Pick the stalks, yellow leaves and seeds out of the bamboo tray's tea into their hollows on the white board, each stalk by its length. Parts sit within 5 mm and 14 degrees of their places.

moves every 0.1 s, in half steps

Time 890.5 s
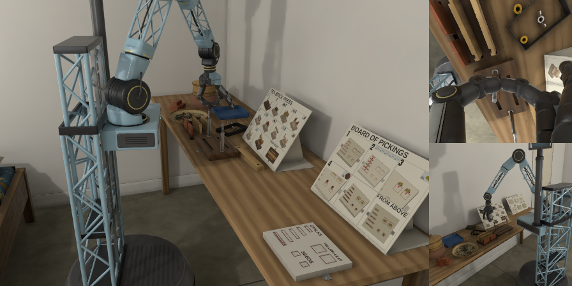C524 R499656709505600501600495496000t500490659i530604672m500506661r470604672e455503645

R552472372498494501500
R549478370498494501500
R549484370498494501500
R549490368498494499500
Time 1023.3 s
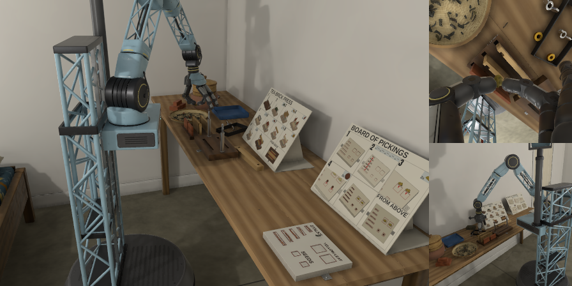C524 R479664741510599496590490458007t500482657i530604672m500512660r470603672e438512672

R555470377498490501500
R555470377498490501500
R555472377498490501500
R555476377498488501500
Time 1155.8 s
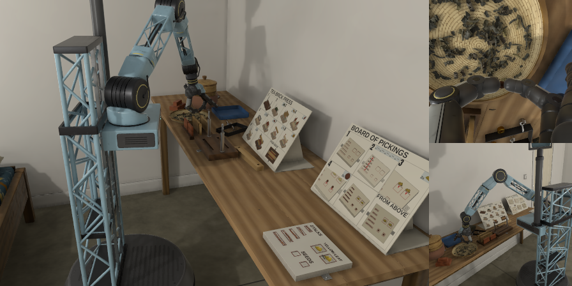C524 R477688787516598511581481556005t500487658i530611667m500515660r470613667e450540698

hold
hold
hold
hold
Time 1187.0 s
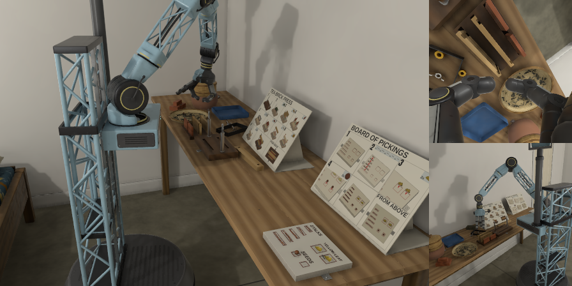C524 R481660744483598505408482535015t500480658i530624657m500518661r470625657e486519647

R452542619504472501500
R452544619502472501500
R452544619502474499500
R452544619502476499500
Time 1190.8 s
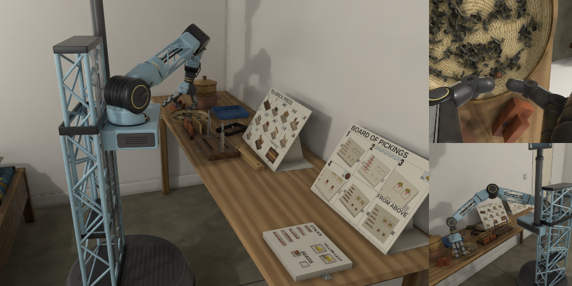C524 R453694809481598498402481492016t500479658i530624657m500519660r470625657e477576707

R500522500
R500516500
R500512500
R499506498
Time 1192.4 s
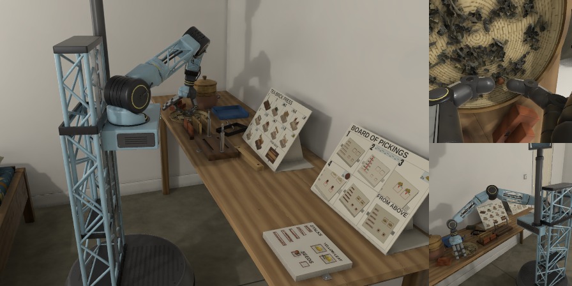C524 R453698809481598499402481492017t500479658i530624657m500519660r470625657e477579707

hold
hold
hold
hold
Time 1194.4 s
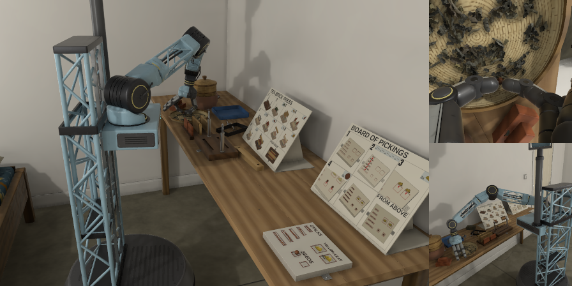C524 R453698809481598499402481492004t500485658i530618663m500512661r470620661e477579708

hold
Ri500498501r500497502
Rr500501499
R500496500i500499500
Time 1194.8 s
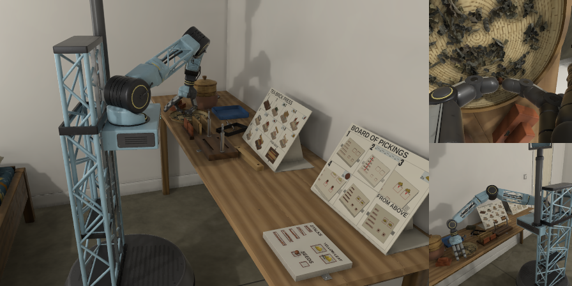C524 R453698809481598499402481492004t500485658i530614666m500512661r470614665e477579708

R500488500i500497502r500499501
R500480500
R499478498r500499501
R499476498m500496498r500502499
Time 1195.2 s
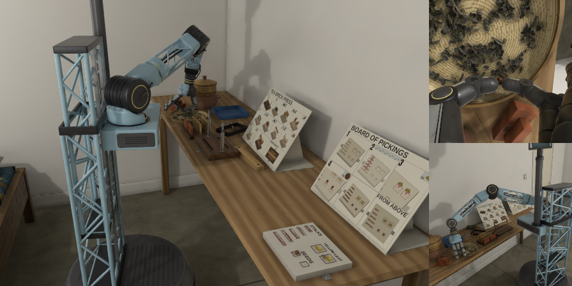C524 R453695809481598499402481492004t500485658i530611667m500512661r470614666e477577707

R501472498
R504468491
R509470481
R511482474
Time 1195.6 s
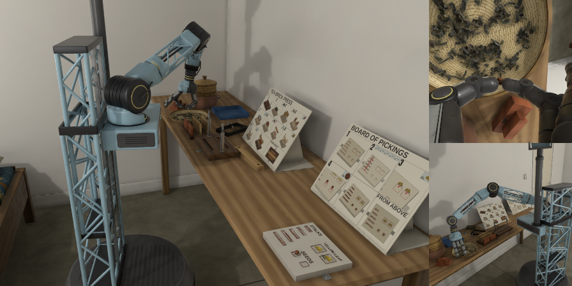C524 R454689807481598499402481492004t500485658i530611668m500512661r470615665e478572704

R511492474
R507498481
hold
hold
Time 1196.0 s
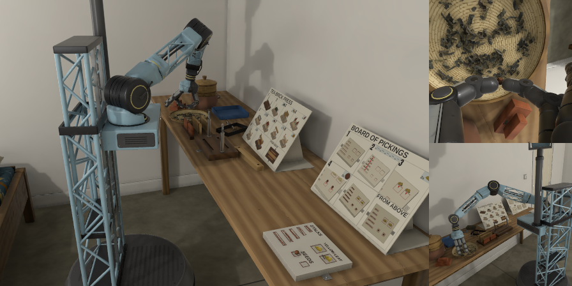C524 R456688804481598499402481492004t500485658i530611668m500512661r470615665e480569702

hold
R503482489
R510464476500502500500
R524452452500506500500
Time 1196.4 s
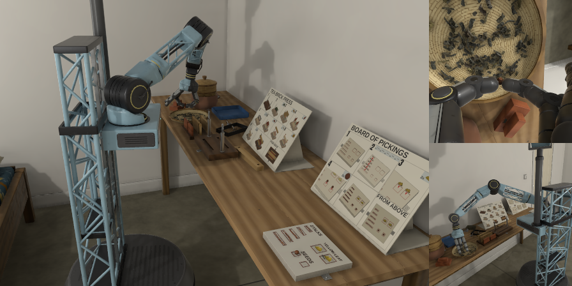C524 R457685802481598499402481493004t500485658i530611668m500512661r470615665e481566700

R535456426500510500500
R544458405500512500500
R550458389500516500500
R554460379500518500500t500501499
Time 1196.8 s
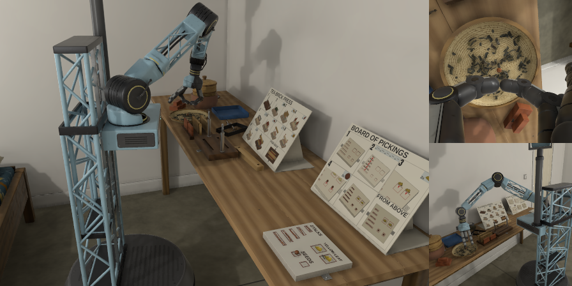C524 R465677784481598501402481502000t500486657i530611668m500509659r470615665e487549684

R557462376498518501500m500499500
R557462376498520501500t500501500
R559464376498522501500t500501500
R558464374498522499500m500499500
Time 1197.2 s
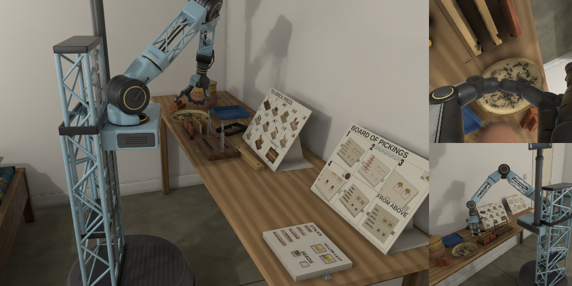C524 R477669758482598505403482516000t500487657i530611668m500508659r470615665e491532663

R558464374496524501500t500501500
R557464376498526501500
R559466376498526501500t500501500
R556468374498526499500m500498499
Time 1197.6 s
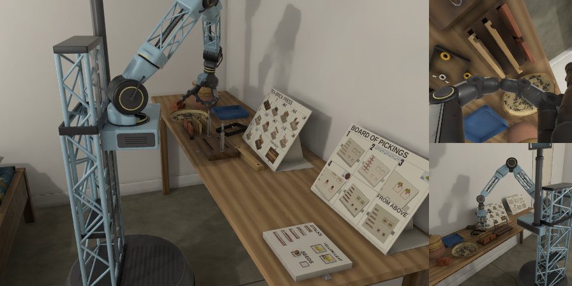C524 R488662732484598507407482533000t500487657i530611668m500508659r470615665e489518641

R547476393496522499500
R525488441496514501500
R508498483498504501500t500501499
hold
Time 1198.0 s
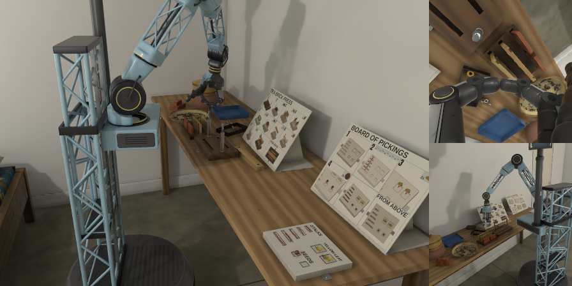C524 R494659718485598508412483543000t500487657i530611668m500508659r470615665e485512630

R502498499
R502498499
Rt500501500
hold
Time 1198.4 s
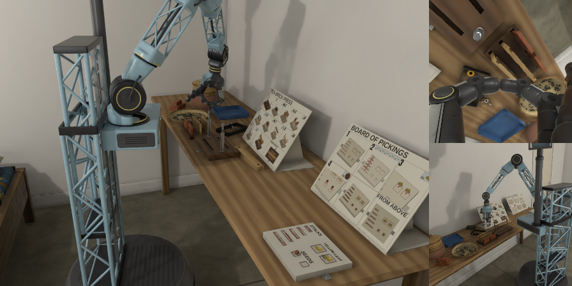C524 R495659718485599508411483543000t500487657i530611668m500508659r470615665e485512630

hold
R490506517500504500500
R479512537500508500500t500498500i500504497m500502500r500504497
R466518557498508501500t500494501i500510493m500508501r500505496
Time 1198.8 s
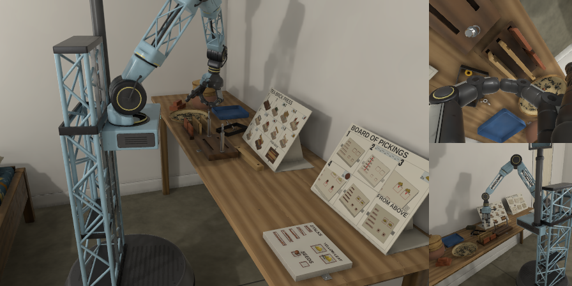C524 R493660722485599508413483546000t500487657i530612667m500508659r470616665e485513633

R458522572500508500500t500491501i500513490m500511501r500505496
R450528589500510500500t500493500r500505496
R441534601502512499500r500505495
R437536609502514499500i500502498
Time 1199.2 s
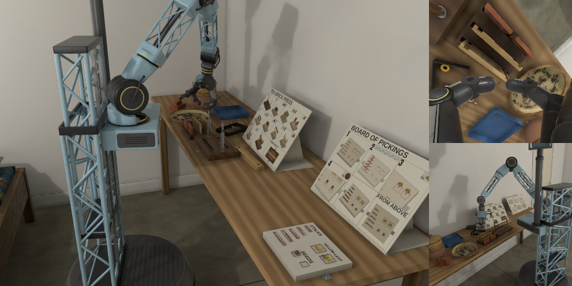C524 R483666739485599509416483552016t500479658i530623659m500519660r470621660e485519649

R435536611502516501500r500505496
R435538611502518501500i500502498
R438542606502516501500i500503497
R442542597502514499500
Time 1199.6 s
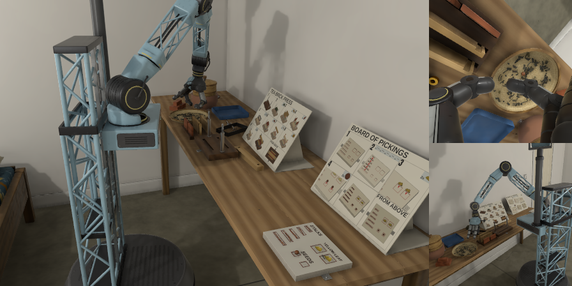C524 R470674762485598511423482561017t500478658i530622659m500519660r470623659e481529669

R451542584502510499500
R459540569504508499500
R468536557504506499500
R478532539502504499500
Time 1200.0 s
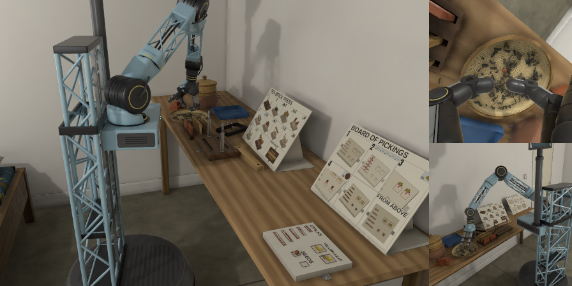C524 R461682777486598512427482566017t500478658i530622659m500519660r470624658e476538683

R485528527
R492518515502502499500
hold
hold
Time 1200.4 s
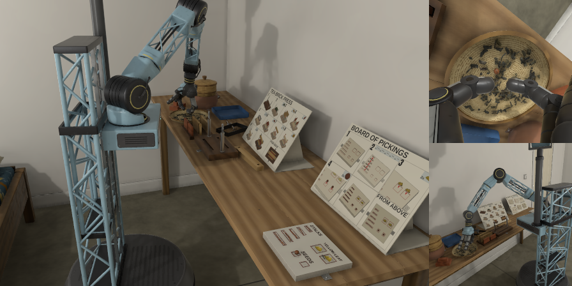C524 R459686781486598512428482567017t500478658i530622659m500519660r470624658e475541687

hold
R502518501501508502500
R504536505500514500500
R502546506500514500500
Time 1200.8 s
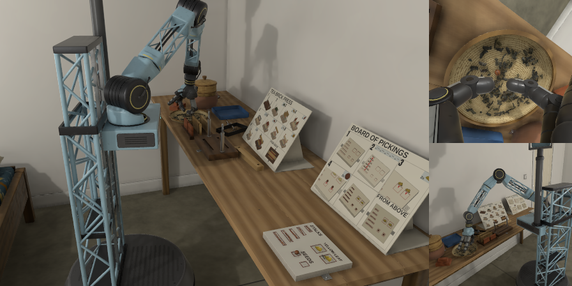C524 R460690782487598513431481570017t500478658i530622659m500519660r470624658e475543689

R499542504
R502532499502504499500
R502522499
R498514499500500500500
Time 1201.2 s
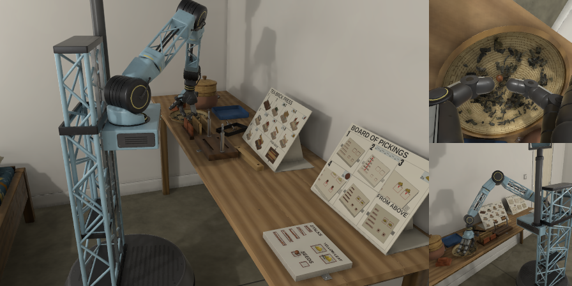C524 R460697782487598514434481573017t500478658i530622659m500519660r470624658e474546692

R499512498
R500508500
R500504500
R500502500
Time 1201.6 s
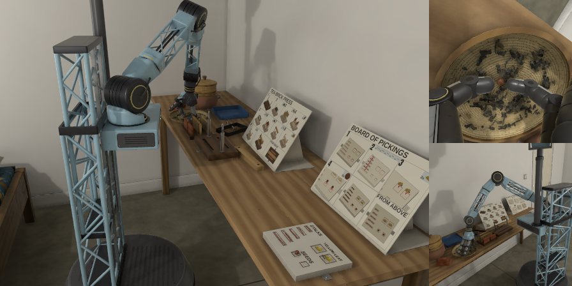C524 R460699782487598514434481573017t500478658i530622659m500519660r470624658e474548693

hold
hold
hold
hold
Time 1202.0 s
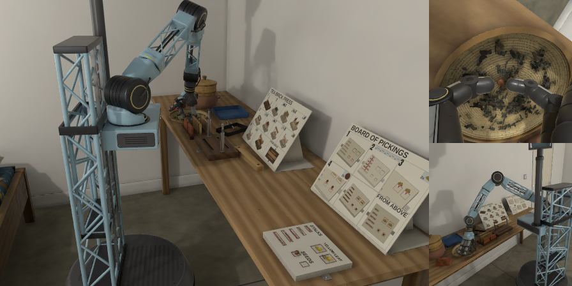C524 R460699782487598514434481573017t500478658i530622659m500519660r470624658e474548693

Rt500500501
hold
hold
hold
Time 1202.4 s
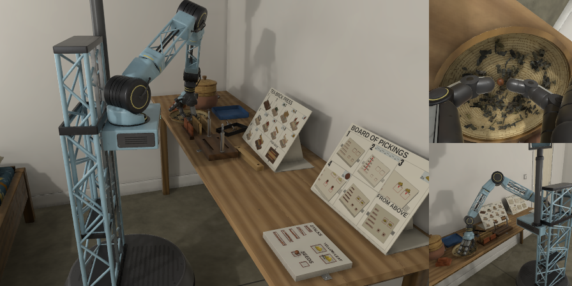C524 R460699782487598514434481573017t500479658i530622659m500519660r470624658e474548693

hold
hold
Rt500499500
hold
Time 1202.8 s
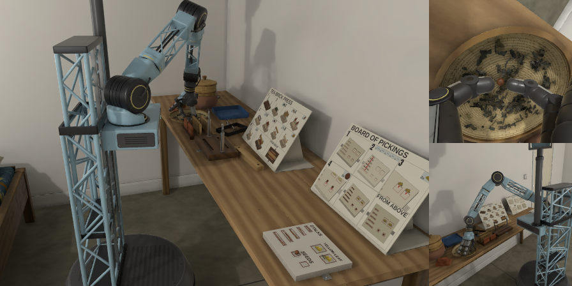C524 R460699782487598514434481573017t500479658i530622659m500519660r470624658e474548693

hold
hold
hold
hold
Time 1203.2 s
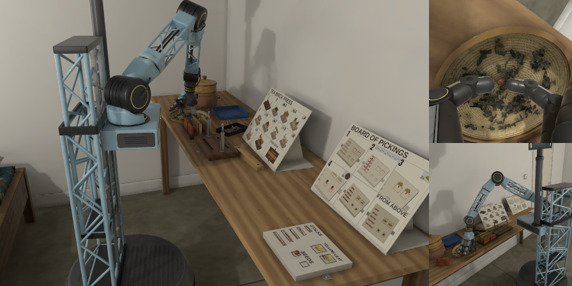C524 R460699782487598514434481573018t500478658i530622659m500519660r470624658e474548693

hold
hold
hold
Rt500502500i500503497m500498500r500501499
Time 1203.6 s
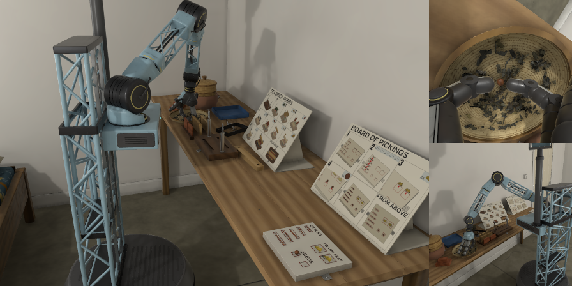C524 R460699782487598514434481573018t500478658i530622659m500519660r470624658e474548693

Rt500505500m500495500
Rm500495500
Rt500504500i500503497m500495500
Rt500504500m500495500
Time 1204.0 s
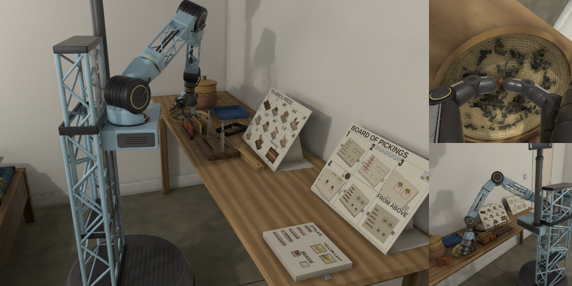C524 R460699782487598514434481573008t500483658i530621660m500514660r470623659e474548693

Rm500495500
Rt500501500m500498500
Rt500501499i500502498m500496498r500501499
Rt500502499i500499500r500498502
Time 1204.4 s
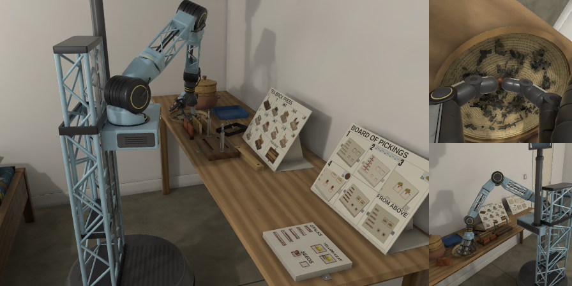C524 R460699782487598514434481573005t500484658i530621661m500512661r470622659e475548693

Ri500498501m500496498r500497503
Ri500499501r500496503
hold
Ri500502498r500497502
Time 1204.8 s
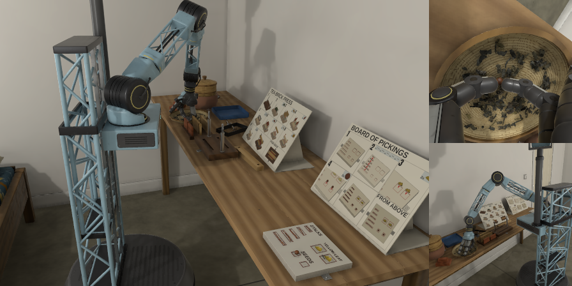C524 R460699782487598514434481573005t500484658i530616664m500512660r470618663e475548693

Rt500502498r500496503
R500498500r500495504
R500492500i500496502r500495503
R500486500i500495504r500498501
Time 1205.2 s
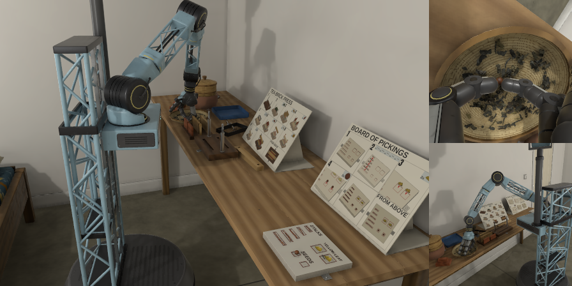C524 R460698782487598514434481573005t500484658i530615665m500512660r470612667e474548692

R499480498t500502499i500495503r500499501
R499476498
R504468499
R512464497r500501499
